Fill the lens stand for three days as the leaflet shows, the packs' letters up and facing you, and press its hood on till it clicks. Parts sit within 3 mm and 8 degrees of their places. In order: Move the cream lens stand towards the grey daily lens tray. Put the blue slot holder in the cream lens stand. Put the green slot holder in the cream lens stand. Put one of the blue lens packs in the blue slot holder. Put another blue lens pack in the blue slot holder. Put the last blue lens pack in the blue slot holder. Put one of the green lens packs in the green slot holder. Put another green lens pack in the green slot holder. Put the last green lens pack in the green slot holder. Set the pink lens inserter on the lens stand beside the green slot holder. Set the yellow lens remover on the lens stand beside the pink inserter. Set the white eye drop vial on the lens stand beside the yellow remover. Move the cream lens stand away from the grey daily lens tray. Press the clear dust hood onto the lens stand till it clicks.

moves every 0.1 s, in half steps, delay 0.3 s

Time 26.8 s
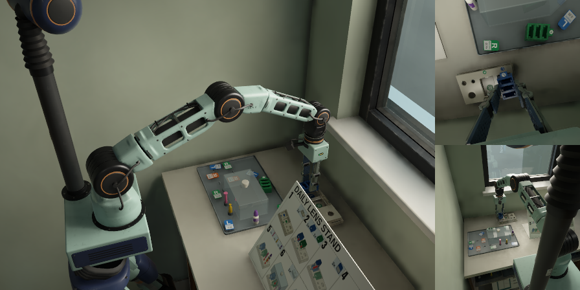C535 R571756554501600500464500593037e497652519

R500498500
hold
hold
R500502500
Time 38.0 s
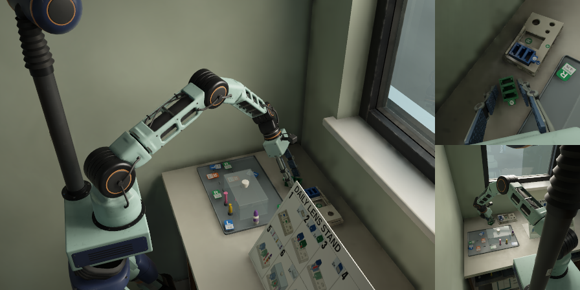C535 R559767575541589481458500409052e486650535

hold
hold
hold
hold
R500500500500500500494
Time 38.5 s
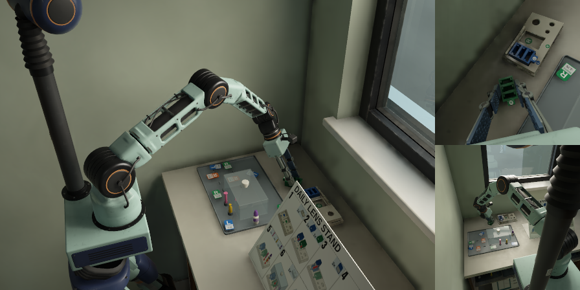C535 R559767575541589481458500409037e486650535

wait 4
R500490500
R501478498
R503466493500498500500
R507460482500496500500
R517454457500486500500
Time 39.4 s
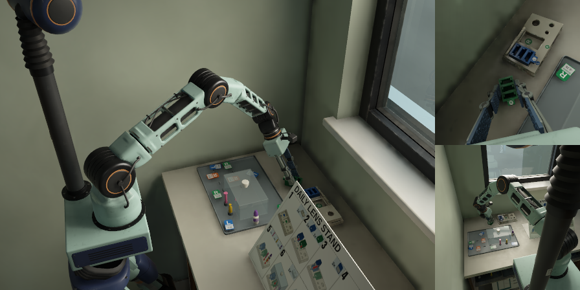C535 R559765575541589481458501409037e486650535

R528456430500474500500
R539468408502458501500
R539484403502446501500
R538496412500442500500
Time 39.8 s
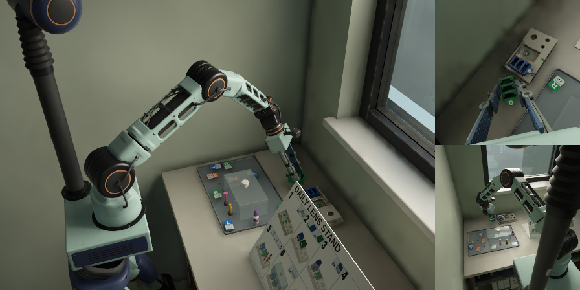C535 R562756568543589484465500406037e485642530

R531504427500444500500
R524510445500454500500
R517512460500466500500
R510514475500474500500
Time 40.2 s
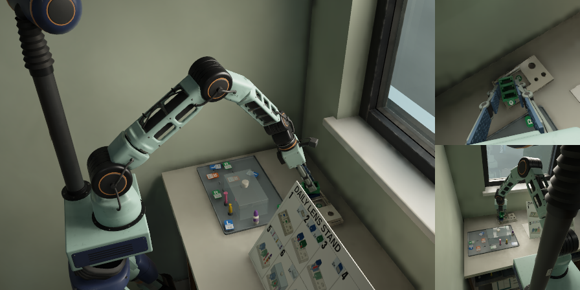C535 R571753549546589503505501400037e489630510

R507514485500484500500
R503508493500492500500
hold
hold
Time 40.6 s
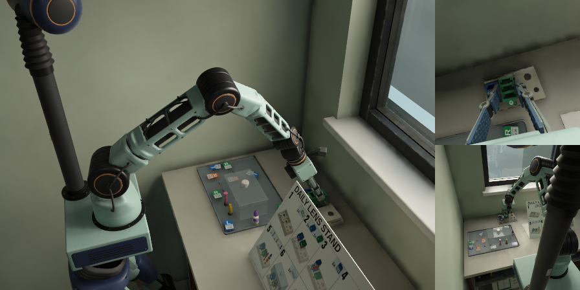C535 R574756541544589514530500404037e494631495

hold
R500506500
R500510500
R500512500
R500512500
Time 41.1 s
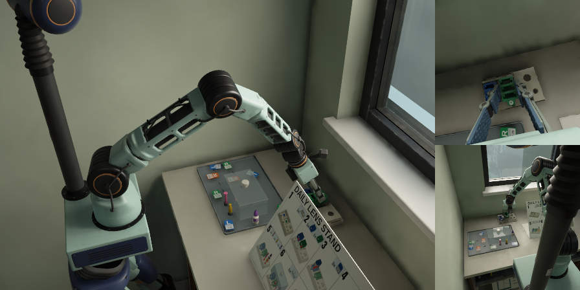C535 R574756540544589515531500405037e494632493

R498510499
R498510499
R500510500
R500508500
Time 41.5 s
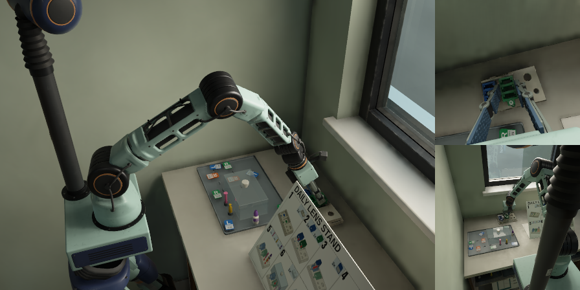C535 R574759540544589515531500405037e495633494

R500500500
hold
hold
hold
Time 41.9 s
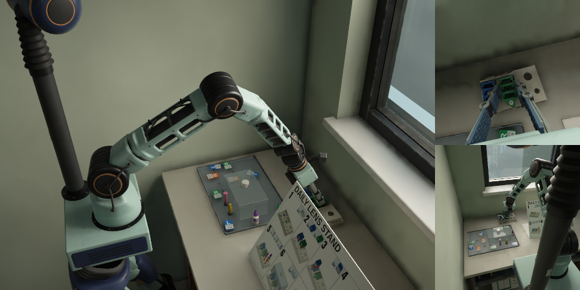C535 R575760540544589515531500405037e495634495

hold
hold
R500496500
R500492500
R500492500
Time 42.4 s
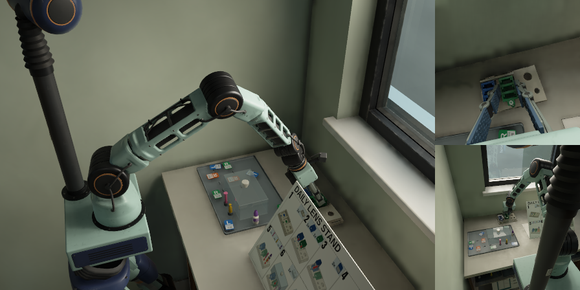C535 R574760540544589515531500405037e495634495

hold
hold
hold
R501500498
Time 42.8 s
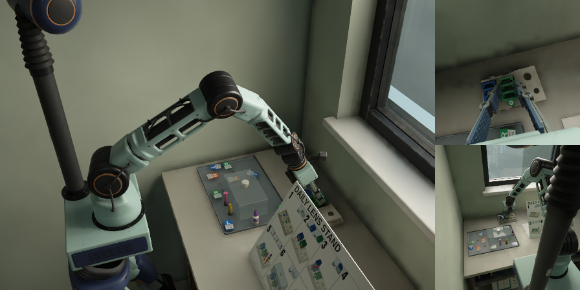C535 R574759540544589515531500405037e495633494

R503502500
R503506500
R502508501
R500508500
R500510500
R500510500
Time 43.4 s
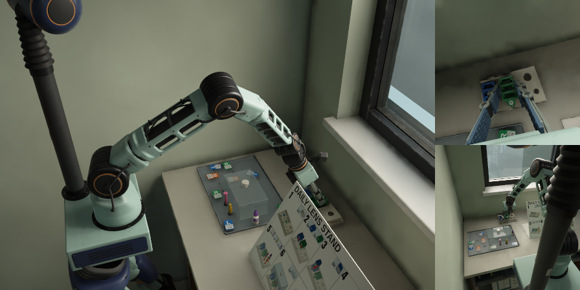C535 R575760540544589515531500405037e495634494

R500508500
R500508500
R500508500
R500506500
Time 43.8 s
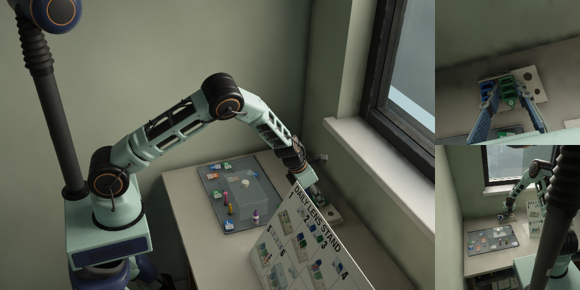C535 R575762540544589515531500405037e496635495

R500502500
R500502500500500500510
R500502500500500500505
hold
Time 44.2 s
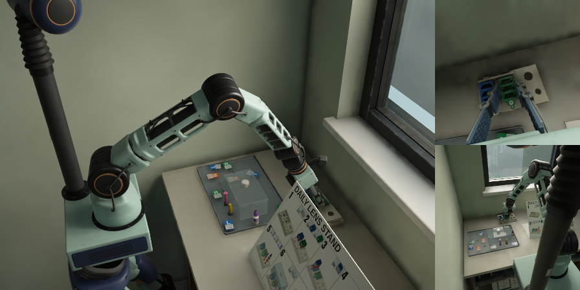C535 R575763540544589515531500405037e496636496

hold
hold
hold
hold
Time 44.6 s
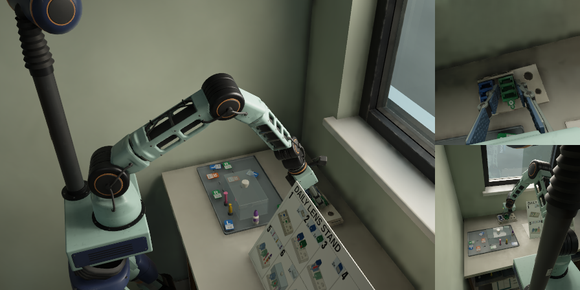C535 R575763540544589515531500405042e496636496

hold
R500484500
R499468502
R491466508503502505500
R481476521509508515500
R467480535516514528500
R453484549520518539500
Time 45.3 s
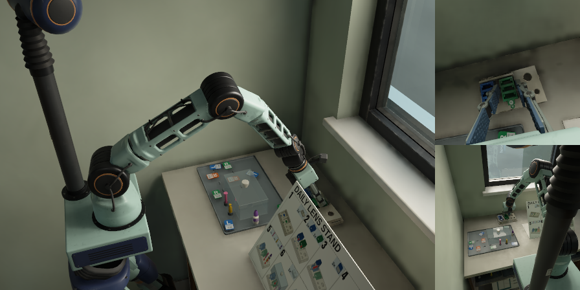C535 R575760540544589515531500405042e495634495

R442488559522524549500
R436494567521526553495
R433496570520526558500
R433500567516526559500
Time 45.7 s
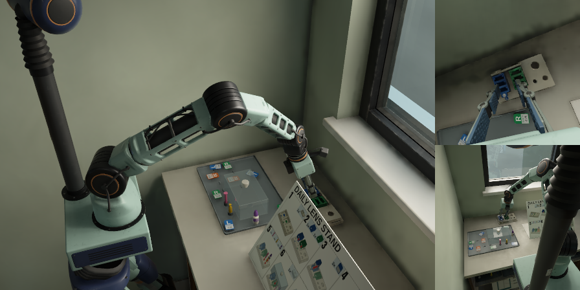C535 R568755547528594520520515403042e498636484

R432504568511528560500
R432508568506526559500
R432514568502524561500
R434518565499522561500
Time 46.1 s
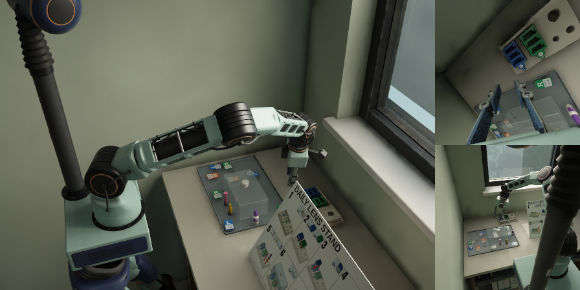C535 R553754561493595531490531405037e504649482

R442520559497520554500
R449524551495516547500
R459526541495512537500
R469528532496508527500
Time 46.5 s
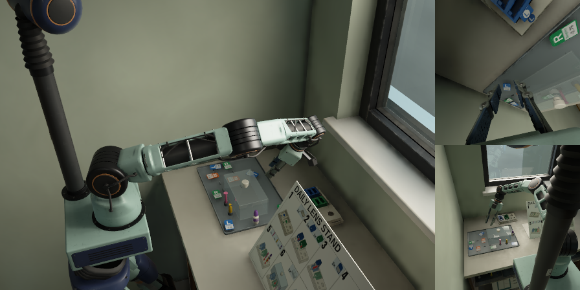C535 R538756576458582538460521411037e508667494

R482526516496504517500
R491524508498502509500
R497514503
hold
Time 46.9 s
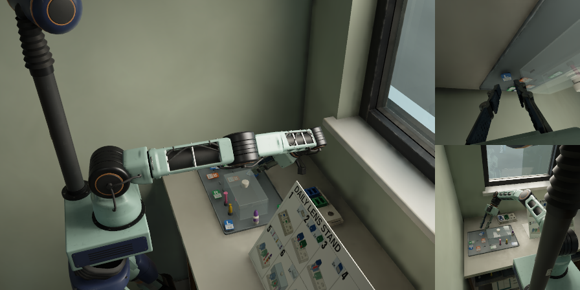C535 R529761585439568540448503415037e507684506

R500500500500500500500
hold
hold
R500514500
R500526500
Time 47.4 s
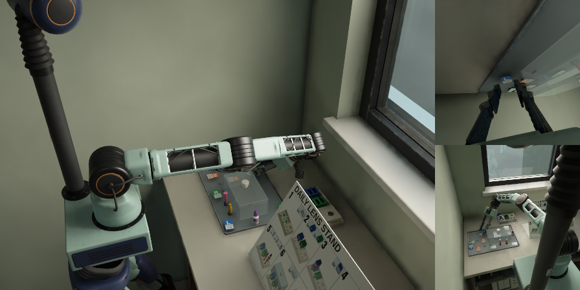C535 R528765586436566540447500415037e506689509

R500524500
R500514500
R500506500
hold
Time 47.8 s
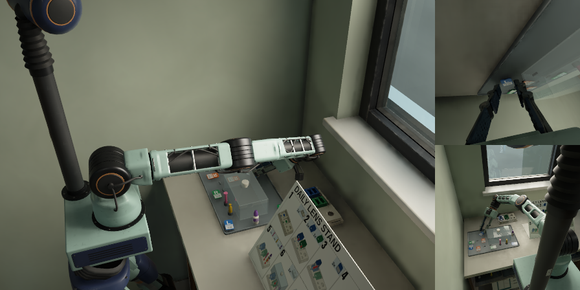C535 R528767586436566540447500415037e505692511

hold
R500500500500500500483
hold
hold
hold
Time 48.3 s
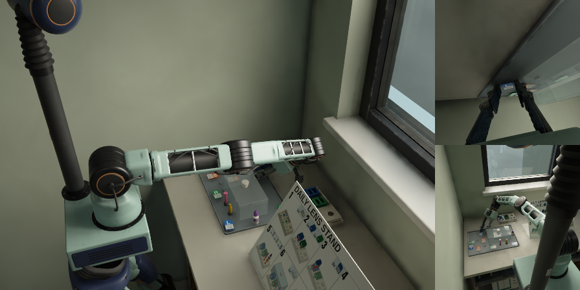C535 R528769586436566540447500415037e504693511

hold
hold
hold
hold
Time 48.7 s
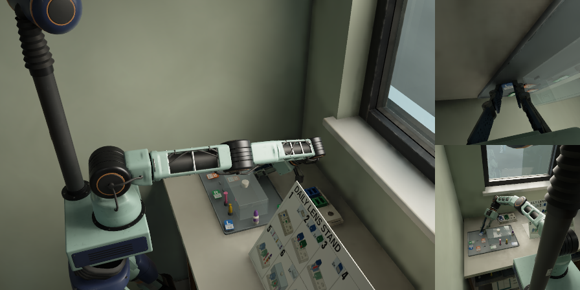C535 R528769586436566540447500415028e504693511

R500490500
R500478500
R504468498503500497500
R507462495503500493500
R518452487506498479500
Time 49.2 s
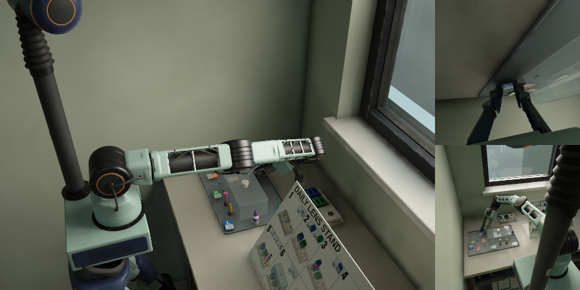C535 R528768586436566540447500415028e505693511

R532446477508494465500
R545450464509490451500
R552460457509486438500
R558470454506482433500e481394425
